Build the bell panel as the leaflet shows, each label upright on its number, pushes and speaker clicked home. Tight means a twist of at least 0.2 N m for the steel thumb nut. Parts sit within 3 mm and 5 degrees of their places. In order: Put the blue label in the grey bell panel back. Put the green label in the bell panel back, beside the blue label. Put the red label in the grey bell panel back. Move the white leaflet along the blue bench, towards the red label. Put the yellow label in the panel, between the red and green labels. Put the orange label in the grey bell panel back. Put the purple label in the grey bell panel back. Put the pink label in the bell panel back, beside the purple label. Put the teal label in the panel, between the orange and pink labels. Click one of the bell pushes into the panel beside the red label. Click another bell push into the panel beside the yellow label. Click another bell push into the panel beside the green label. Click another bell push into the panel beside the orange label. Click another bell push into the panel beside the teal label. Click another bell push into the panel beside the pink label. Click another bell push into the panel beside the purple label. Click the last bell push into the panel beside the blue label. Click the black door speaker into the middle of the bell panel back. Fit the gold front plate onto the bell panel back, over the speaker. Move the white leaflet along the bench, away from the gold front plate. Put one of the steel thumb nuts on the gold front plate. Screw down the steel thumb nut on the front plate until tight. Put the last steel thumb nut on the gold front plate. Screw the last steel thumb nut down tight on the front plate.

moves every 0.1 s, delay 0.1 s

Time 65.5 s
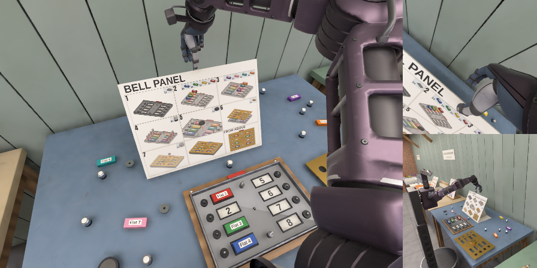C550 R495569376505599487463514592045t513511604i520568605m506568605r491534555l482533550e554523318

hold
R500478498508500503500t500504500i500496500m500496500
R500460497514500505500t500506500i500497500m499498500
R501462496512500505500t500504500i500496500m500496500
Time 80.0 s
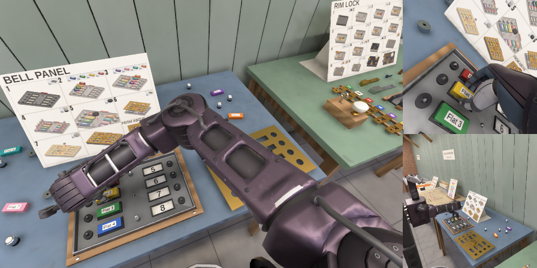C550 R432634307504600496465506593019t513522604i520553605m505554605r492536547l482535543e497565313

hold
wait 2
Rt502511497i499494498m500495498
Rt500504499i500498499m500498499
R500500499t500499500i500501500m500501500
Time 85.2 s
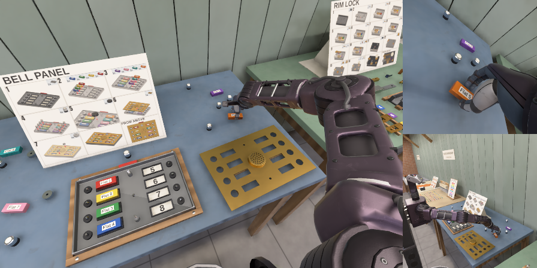C550 R538636392500600500499500600026t513520604i520558605m505558606r492534555l482533550e569559318

Rt500503500i500495500m500494500
Rt500499500m500499499
Rt500506499i500498499m500497498
Rt501512497i499497498m500496497r500500498l500500498
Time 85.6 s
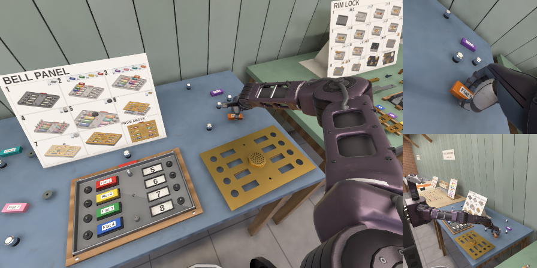C550 R538636392500600500499500600022t513520605i520554606m505554606r492534555l482533550e569560318

Rt502516496i499495498m500494498
Rr500500497
Ri499493499m499493498l501500498
Rr500500498
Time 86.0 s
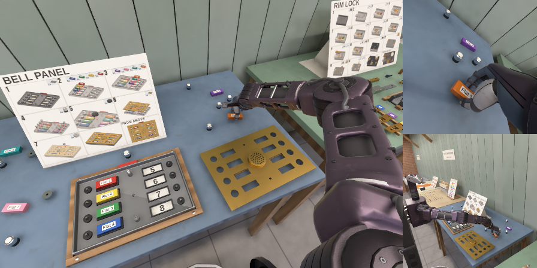C550 R538637392500600500499500600020t513522604i520555605m506554605r492534553l482533548e569560318

Rt501513496i499493498r500500498l501500498
R499498499
Rr500500498l500500498
hold
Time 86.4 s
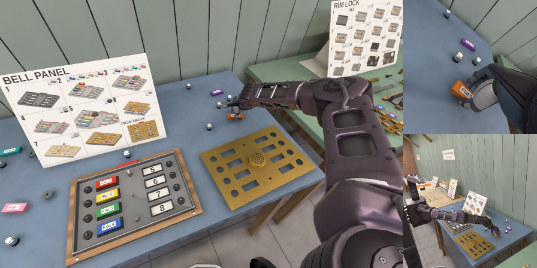C550 R538636392500600500499500600019t513522604i520554605m505554605r492533551l483533546e569560318

Rr500500498l500500498
hold
R499497498
R499486498
R498474497t500513496r499501499l500501499e507483498
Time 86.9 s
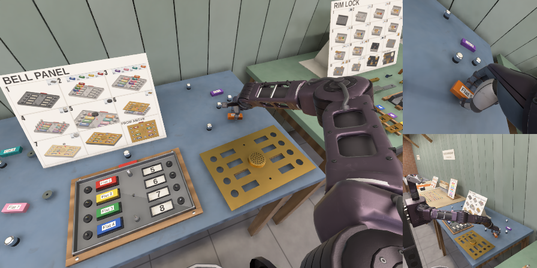C550 R538636392500600500499500600019t513522604i520554605m505554605r492533549l483533544e569560318

R489468490499498500500
R477470481499497500500
R464479470498495499500
R455487463498494499500r500501499l500501499
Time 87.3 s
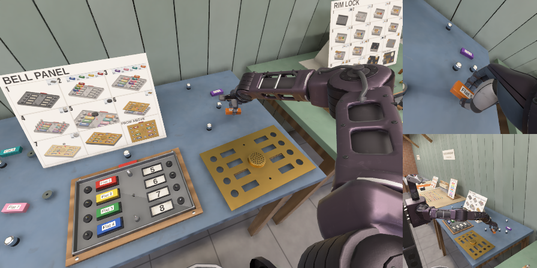C550 R532625388500600500497500600019t512522604i520554605m505554605r491534548l482534543e572553317

R451494459498492498500
R449497458498492498500e487495506
R449500458498492498500e482496508
R450500458497493498500e478496509
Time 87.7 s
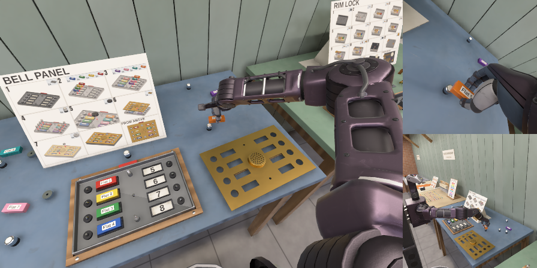C550 R514623373503600498487503599019t512522604i520554605m505554605r492535547l482535542e570551318

R450500458497493498500e473498510
R450499458498493498500e470498510
R450499459498492499500e465499510
R450500458498492499500e462500509
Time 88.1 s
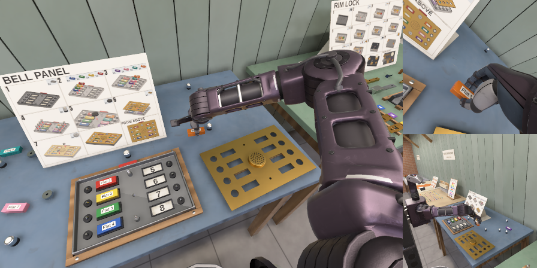C550 R495623357506600495478506597019t512522604i520554605m505554605r492535547l482535542e560549322

R450500459498492498500e459500507
R450501458498493498500e455502506
R451504459498493498500e453505503
R452509460498493499500e452508501
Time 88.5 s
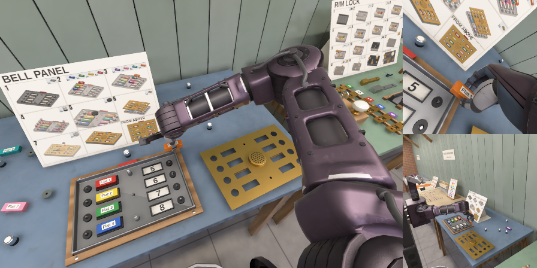C550 R477623342509599493468509594019t512522604i520554605m505554605r492535547l482535542e545550325

R459519466499494498500
R469520474499495499500
R483517485
R493507493
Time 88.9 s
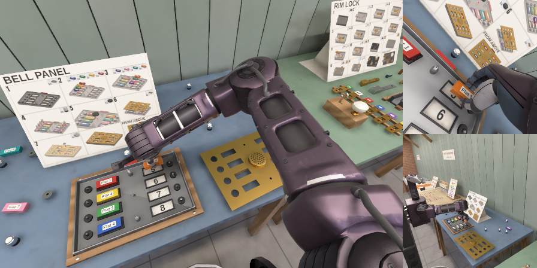C550 R462630330512599493462511592019t512522604i520554605m505554605r492535547l482535542e529554325

hold
hold
hold
R500503499501501500500
R500507500502502500500
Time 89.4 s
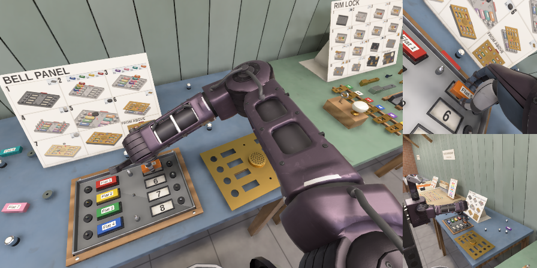C550 R461631330511599492461511591019t512522604i520554605m505554605r492535547l482535542e526556325

R499508500
R498506500502501501500
R500506499505501506500
R502506497509501511500
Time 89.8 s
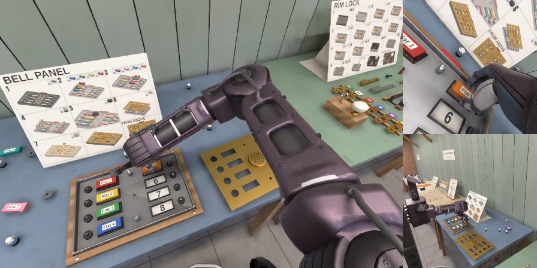C550 R461633330511599494463509592019t512522604i520554605m505554605r492535547l482535542e526558324

R502504496508500509500
R501503497504500505500
hold
hold
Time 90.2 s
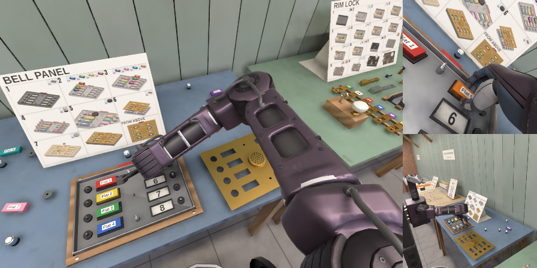C550 R461635330500600503463497593019t512522604i519554605m505554605r492535547l482535542e528561325

Rt500510498i500495499m500495498r500501500
Rt500503500i500498500m500498500
R499499499t500499500i500501500m500501500r500499500
Rt500497500i500504500m500504500r500499500
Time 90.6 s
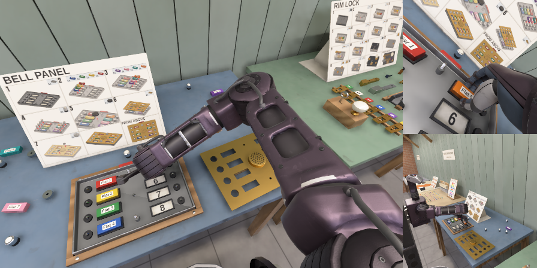C550 R461635330500600503463497593020t512521604i520554605m505554605r492536547l482535542e529562325

Rt500496500i500505500m500505500
hold
Rt500500499
Rt500501500m500504501
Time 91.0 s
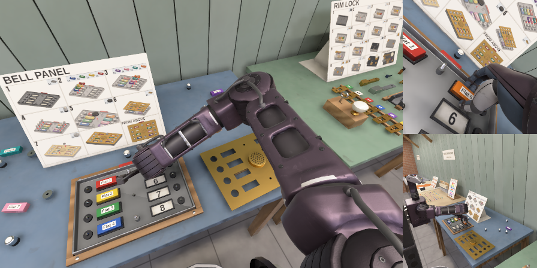C550 R461635330500600503463497593027t512517604i520559605m505556605r492535547l482535542e529561325

hold
Rm500504501
R500498500
R500487500m500504501e499487501
R501474501t500497500i500503500m500508500r500500501l500500501e501474502
R507469506i500504500m500504499r500499505l500498504e509470503
